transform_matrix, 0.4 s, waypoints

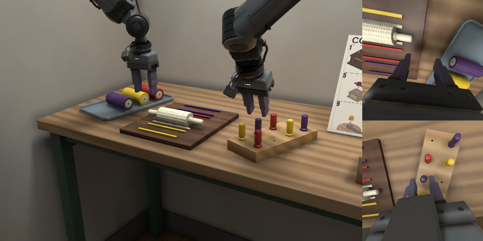R 140 -60 106, 43 0 -90, 0 -100 0, 31. L 162 344 103, 4 -3 -100, 4 100 -2, 54. Base. Camera -809 -456 459, 77 53 -35, 55 -83 -3
right matrix: 0.903 -0.001 0.429 0.140 -0.002 -1.000 0.003 -0.060 0.429 -0.004 -0.903 0.106; gripper: 0.031
left matrix: -0.998 0.042 0.041 0.162 0.041 0.999 -0.025 0.344 -0.042 -0.023 -0.999 0.103; gripper: 0.054
base: 0.000 0.000 0.000

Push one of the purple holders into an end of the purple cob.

right matrix: 0.904 -0.002 0.427 0.140 -0.006 -1.000 0.009 -0.060 0.427 -0.011 -0.904 0.106
left matrix: -0.682 0.729 0.059 0.177 0.727 0.666 0.167 0.409 0.083 0.157 -0.984 0.100
base: 0.000 0.000 -0.001
